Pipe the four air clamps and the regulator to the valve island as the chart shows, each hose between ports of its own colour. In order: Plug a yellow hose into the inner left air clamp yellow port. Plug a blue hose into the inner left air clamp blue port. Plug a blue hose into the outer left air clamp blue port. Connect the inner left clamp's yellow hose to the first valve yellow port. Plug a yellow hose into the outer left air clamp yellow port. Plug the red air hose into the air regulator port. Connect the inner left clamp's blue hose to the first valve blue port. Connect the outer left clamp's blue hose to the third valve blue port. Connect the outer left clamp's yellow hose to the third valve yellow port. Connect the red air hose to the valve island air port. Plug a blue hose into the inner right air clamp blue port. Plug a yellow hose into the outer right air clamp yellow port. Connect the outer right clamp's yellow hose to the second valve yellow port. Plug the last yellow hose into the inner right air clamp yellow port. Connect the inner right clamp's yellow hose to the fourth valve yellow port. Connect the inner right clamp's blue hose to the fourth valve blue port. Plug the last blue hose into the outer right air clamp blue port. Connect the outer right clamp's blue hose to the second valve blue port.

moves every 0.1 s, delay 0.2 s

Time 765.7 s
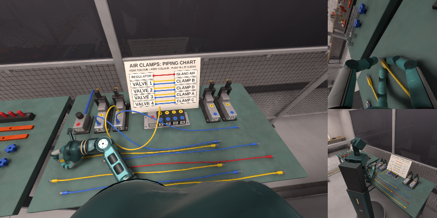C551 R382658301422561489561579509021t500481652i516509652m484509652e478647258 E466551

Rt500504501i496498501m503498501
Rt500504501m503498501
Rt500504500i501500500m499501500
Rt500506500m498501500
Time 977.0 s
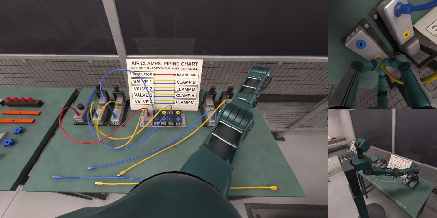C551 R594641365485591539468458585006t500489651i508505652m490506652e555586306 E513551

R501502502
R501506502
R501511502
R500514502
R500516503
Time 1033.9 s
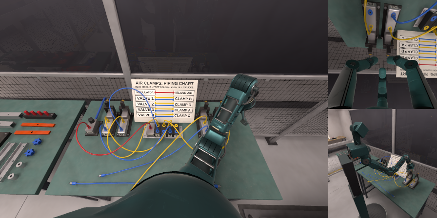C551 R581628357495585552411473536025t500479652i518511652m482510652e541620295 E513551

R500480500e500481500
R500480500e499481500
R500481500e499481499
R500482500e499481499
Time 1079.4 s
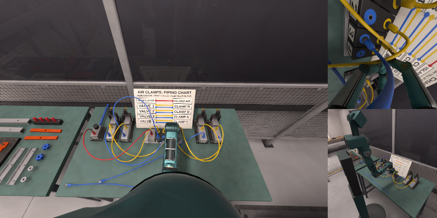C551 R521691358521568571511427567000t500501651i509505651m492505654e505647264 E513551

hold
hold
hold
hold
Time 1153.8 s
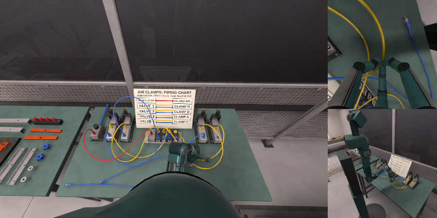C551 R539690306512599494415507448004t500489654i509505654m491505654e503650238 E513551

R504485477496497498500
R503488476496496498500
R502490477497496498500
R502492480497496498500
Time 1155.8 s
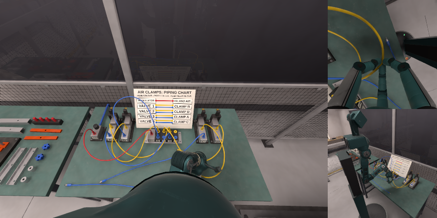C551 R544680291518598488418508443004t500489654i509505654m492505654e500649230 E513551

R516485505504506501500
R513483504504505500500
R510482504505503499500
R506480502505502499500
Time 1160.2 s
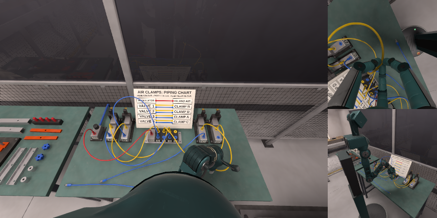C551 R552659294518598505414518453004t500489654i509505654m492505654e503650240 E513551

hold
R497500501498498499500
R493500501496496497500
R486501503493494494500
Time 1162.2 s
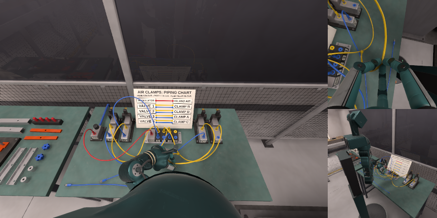C551 R508662295556583505478521405004t500488654i508505654m492505654e511650233 E513551

R469501496499490501500
R470501496500491501500
R470501496500493501500
R471502495499494501500
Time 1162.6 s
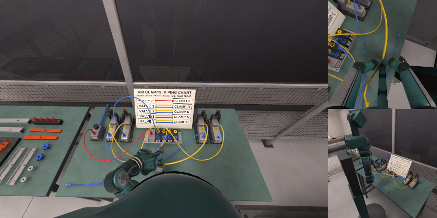C551 R494662294554583514492521403004t500488654i508505654m492505654e510650237 E513551

R474503495499495500500
R480502497500496500500
R487501498500497501500
R494500499
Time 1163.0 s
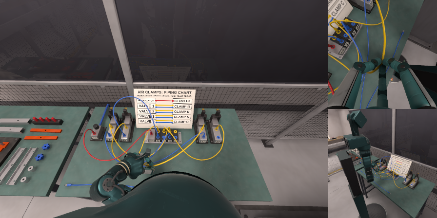C551 R483663292553583518500521402004t500488654i508505654m492505654e505650241 E513551

hold
hold
hold
hold
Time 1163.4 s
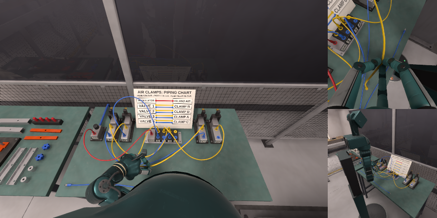C551 R482663292552583518501521402004t500488654i508505654m492505654e505650241 E513551

hold
hold
hold
hold
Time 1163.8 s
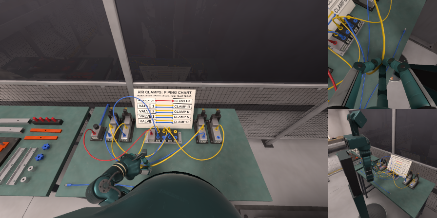C551 R482663292552583518501521402004t500488654i508505654m492505654e505650241 E513551

hold
hold
hold
hold
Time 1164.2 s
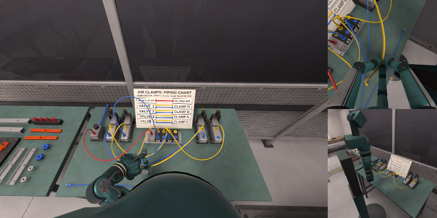C551 R482663292552583518501521402004t500488654i508505654m492505654e505650241 E513551

hold
hold
hold
hold
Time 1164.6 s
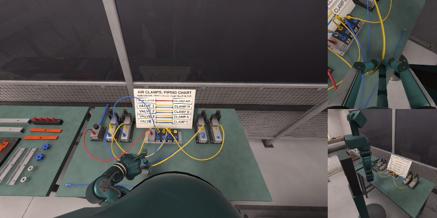C551 R482663292552583518501521402004t500488654i508505654m492505654e505650241 E513551

hold
hold
hold
hold
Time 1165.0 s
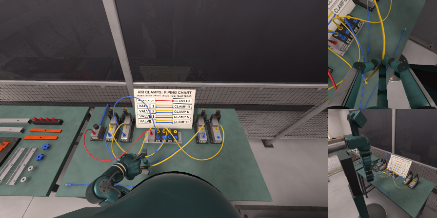C551 R482663292552583518501521402004t500488654i508505654m492505654e505650241 E513551

hold
hold
hold
hold
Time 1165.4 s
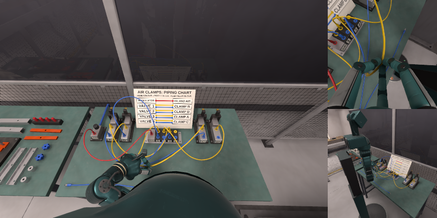C551 R482663292552583518501521402004t500488654i508505654m492505654e505650241 E513551

hold
hold
hold
hold
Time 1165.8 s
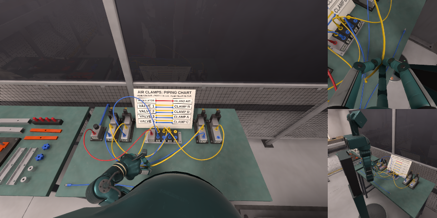C551 R482663292552583518501521402004t500488654i508505654m492505654e505650241 E513551

hold
hold
hold
hold
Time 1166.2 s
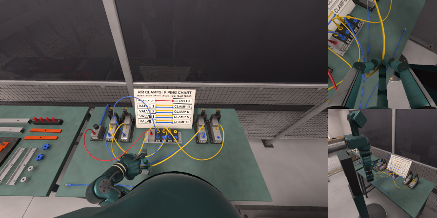C551 R482663292552583518501521402004t500488654i508505654m492505654e505650241 E513551

hold
hold
hold
hold
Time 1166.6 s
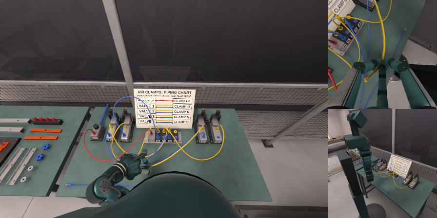C551 R482663292552583518501521402004t500488654i508505654m492505654e505650241 E513551

hold
hold
hold
hold
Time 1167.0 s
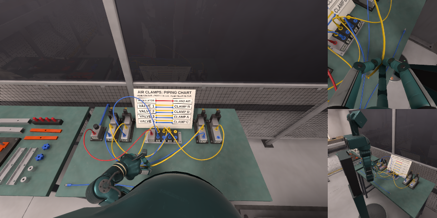C551 R482663292552583518501521402004t500488654i508505654m492505654e505650241 E513551

hold
hold
hold
hold
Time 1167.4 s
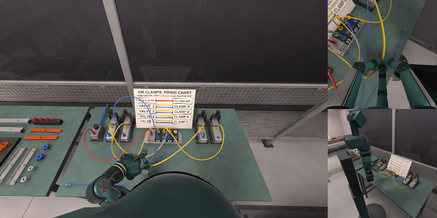C551 R482663292552583518501521402004t500488654i508505654m492505654e505650241 E513551

hold
hold
hold
hold
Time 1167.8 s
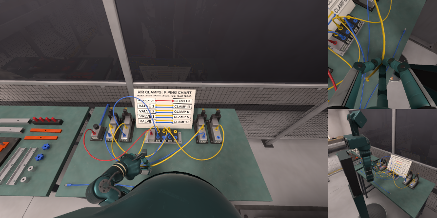C551 R482663292552583518501521402004t500488654i508505654m492505654e505650241 E513551

hold
hold
hold
hold
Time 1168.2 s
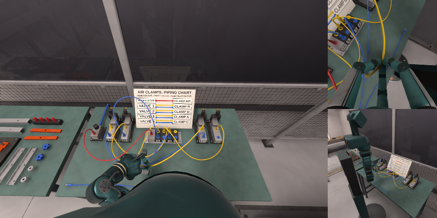C551 R482663292552583518501521402004t500488654i508505654m492505654e505650241 E513551

hold
hold
hold
hold
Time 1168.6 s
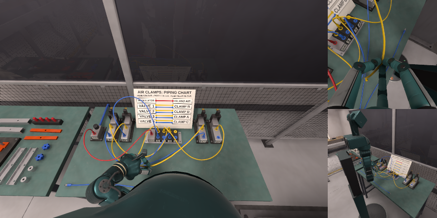C551 R482663292552583518501521402004t500488654i508505654m492505654e505650241 E513551

hold
hold
hold
hold
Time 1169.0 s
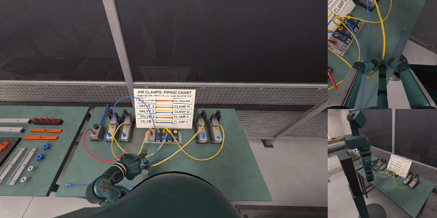C551 R482663292552583518501521402004t500488654i508505654m492505654e505650241 E513551

hold
hold
hold
R496502500500500501500
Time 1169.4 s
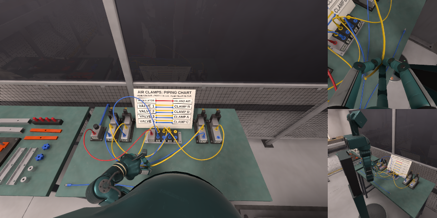C551 R482663292552583518501521402004t500488654i508505654m492505654e505650241 E513551

R492505499499500502500
R487508499498499503500
R483510498498499505500
R483513498499499506500
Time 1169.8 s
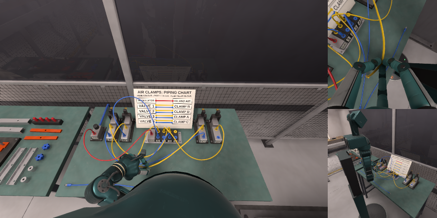C551 R477666292549585517501519402004t500488654i508505654m492505654e503650242 E513551

R487515498499499505500
R494516498499499504500
R500516498499500504500
R504516499500500503500
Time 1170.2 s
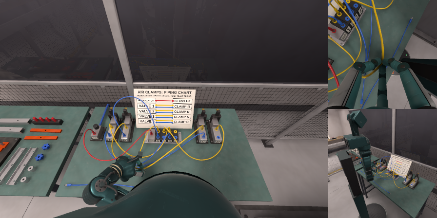C551 R473673291543589516501517402004t500488654i508505654m492505654e504650241 E513551

R507517499500500502500
R511518499500500502500
R513518499499500503500
R516519499499500503500
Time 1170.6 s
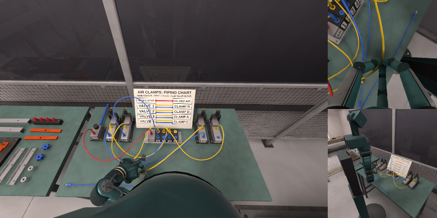C551 R476679291541590516500517401004t500488654i508505654m492505653e510650239 E513551

R518519499499500502500
R519519500499500502500
R519519501499500503500
R518519500499500503500
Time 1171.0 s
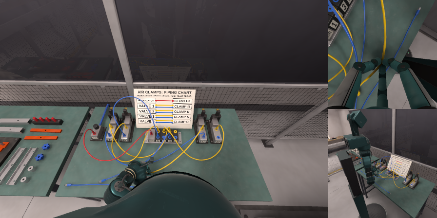C551 R483688290537592514500515401004t500488654i508505654m492505653e518649233 E513551

R517518499
R516518499500500501500
R515518500500500501500
R514517500500500501500
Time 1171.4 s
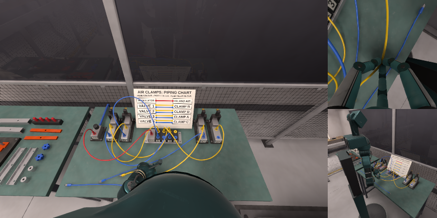C551 R491697290534593513499514401004t500488654i508505654m492505653e524647227 E513551

R514517500
R514517500
R514517499500501501500
R513516499
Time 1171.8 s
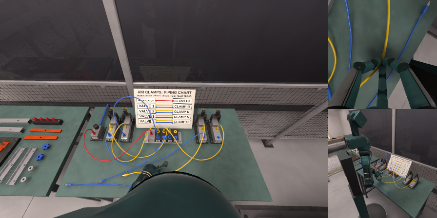C551 R497703290534593512499513401004t500488654i508505654m492504653e526645222 E513551

R512515500
R510512500
R506507500
R503503500
